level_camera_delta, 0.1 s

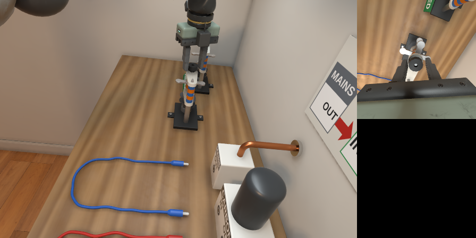R 77 309 622, 2 100 1, 93 -2 38, 40. Base. Camera 493, 7 64 76, 99 -10 0

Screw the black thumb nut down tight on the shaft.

R500500500499445500500 B500500500
